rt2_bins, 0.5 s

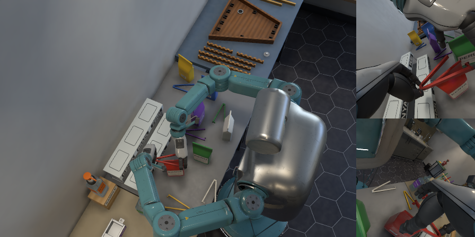R 387 111 217, 0 0 -100, -46 89 0, 82, tips 15 -2 125, 21 95 125, 4 96 125. L 507 172 201, -6 1 -100, -46 89 3, 5, tips 15 -35 125, 21 -60 126, 4 -50 123. Base. Camera 98 562 1641, 25 -38 -89, -90 -43 -6

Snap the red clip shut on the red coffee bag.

0 128 128 124 128 128 128 36 128 128 128 128 128 128 128 128 128 128 127 118 121 126 130 255 128 128 128 128 128 128 128 128 128 128 128 128
